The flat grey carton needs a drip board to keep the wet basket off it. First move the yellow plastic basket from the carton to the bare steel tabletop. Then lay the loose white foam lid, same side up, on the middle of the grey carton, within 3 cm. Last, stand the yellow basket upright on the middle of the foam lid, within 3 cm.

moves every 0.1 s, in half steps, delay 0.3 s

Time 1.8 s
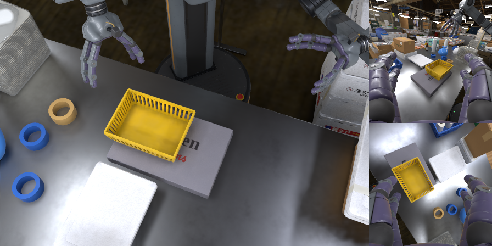C562 R435738427512590458426480436151t522413676i522587676m478587676r478413676e372715537 L585751435406507468467492594152t522588676i522412676m478412676r478588676e623794548

L482510500504496498500t500497500i500504500m500504500r500496500
L461526496508492494500t500488500i500512500m500512500r500488500
L440540493510488490500t500488500i500512500m500512500r500488500
L425548490514484488500t500491500i500511500m500511500r500489500
L416554490516482487500t500494500i500511500m500511500r500489500
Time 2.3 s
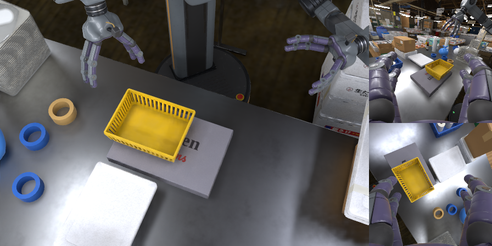C562 R435738427512590458426480436151t522413676i522587676m478587676r478413676e372716537 L583753435406509466465490593151t522585676i522415676m478415676r478585676e622794549

L416558490516482487500t500495500i500511500m500511500r500489500
L416558490516482487500t500494500i500511500m500511500r500489500
L413558490516480487500t500493500i500511500m500511500r500489500
L413558490515480485500t500492500i500511500m500511500r500489500e492506502
L413558490515482485500t500492500i500512500m500512500r500489500e488504490
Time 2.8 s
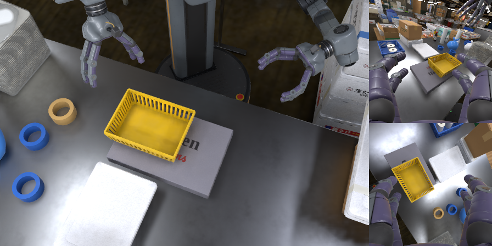C562 R435738427512590458426480436151t522413676i522587676m478587676r478413676e372716537 L561768431415525455450482585117t522570676i522435676m478435676r478565676e621798556

L412556488516482487500t500491500i500512500m500512500r500488500e490502481
L412558488518480486500t500491500i500512500m500512500r500488500e488500473
L413558490517480484500t500491500i500512500m500512500r500488500e479502466
L413556490515482485500t500491500i500511500m500511500r500489500
L412558488518482486500t500489500i500505500m500505500r500495500
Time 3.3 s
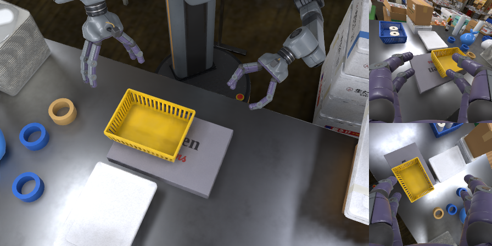C562 R435738427512590458426480436151t522413676i522587676m478587676r478413676e372716537 L537785428428543446433477571086t522557676i522452676m478452676r478548676e619800555

L412558488518480486500t500488500i500504500m500504500r500495500
L414558487517480484500t500488500e440508446
L414558487517482484500t500495499i500512498m500512498r500488498e431508446
L415554489516482487500t500497500i500501500m500501500r500499500e428504445
L420552490516482487500r500502500e430500449
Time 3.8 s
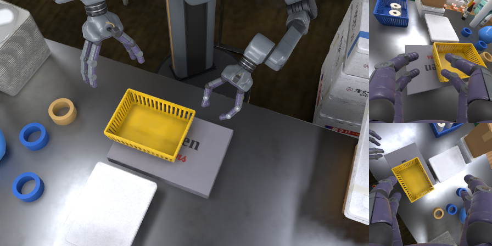C562 R435738427512590458426480436151t522413676i522587676m478587676r478413676e372716537 L513802424445560442419477554058t522540676i522464676m478464676r478536676e610801543

L439540492512486489500e441498461
L458526493507492492500t500499500
L478514498504496495500
hold
hold
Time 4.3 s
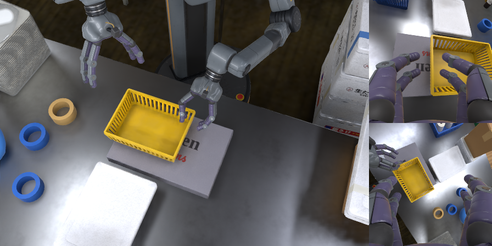C562 R435738427512590458426480436151t522413676i522587676m478587676r478413676e372716537 L494816420460573444410480538051t522535676i522466676m478466676r478534676e592802530

hold
L496516497t500495500i500505500m500505500r500496500
L492534493t500494500r500495500
L486548491t500494500i500506500m500506500r500495500
L485554490498498501500t500495500i500505500m500505500r500495500
L485556490t500499500i500501500m500501500r500499500e483512511
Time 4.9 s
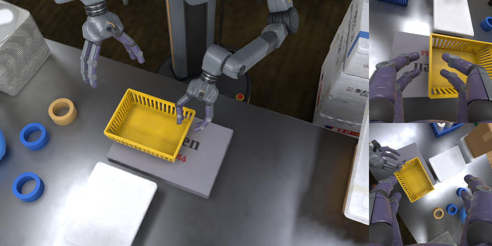C562 R435738427512590458426480436151t522413676i522587676m478587676r478413676e372716537 L492818420462574445409481537048t522534676i522466676m478466676r478534676e589802528

L486552491t500494498i500508498m500508498r500492498e481512510
L487544493t500499500i500502500m500502500r500498500
L491534496t500496499i500505499m500505499r500495499
L496518497t500502501i500498501m500498501r500501501
hold
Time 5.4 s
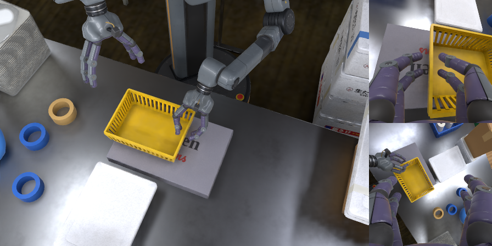C562 R435738427512590458426480436151t522413676i522587676m478587676r478413676e372716537 L488832417462574444409481537034t522526676i522474676m478474676r478527675e585804530

hold
hold
hold
Lt500495500i500505500m500505500r500495500
hold
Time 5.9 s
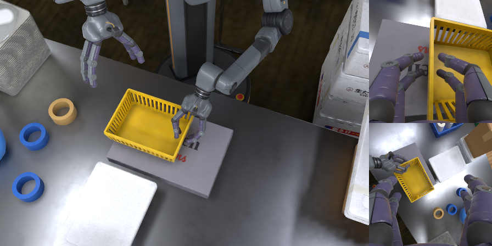C562 R435738427512590458426480436151t522413676i522587676m478587676r478413676e372716537 L486837417462574444409481537032t522526676i522475676m478475676r478525676e584805530

Lt500494500i500506500m500506500r500495500
Lt500495500i500506500m500506500r500495500
Lt500495500i500506500m500506500r500495500
Lt500495500i500506500m500506500r500495500
Lt500499500i500506500m500506500r500495500
Li500506500m500501500r500495500
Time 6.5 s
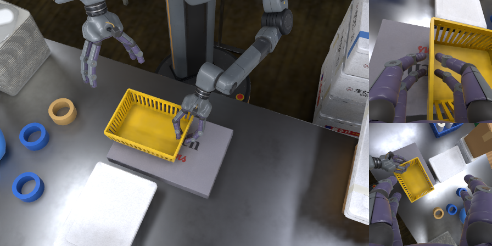C562 R435738427512590458426480436151t522413676i522587676m478587676r478413676e372716537 L486837416462574444409481537017t522518676i522482676m478482676r478518676e584805530

Li500506499r500495500
Li500506499m500500499r500495500
Lr500495500
Lt500489496i500512494m500515494r500488494
Lt500480491i500525486m500529486r500475486
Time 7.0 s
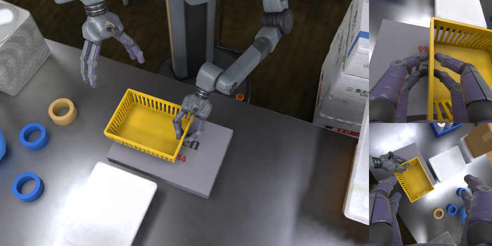C562 R435738427512590458426480436151t522413676i522587676m478587676r478413676e372716537 L486837416462574444409481537008t522517677i522490676m478485677r478512676e584805530

Lt500473487i500535478m500538479r500465478
hold
Lt500475487m500536480
Lm500535480
hold
hold
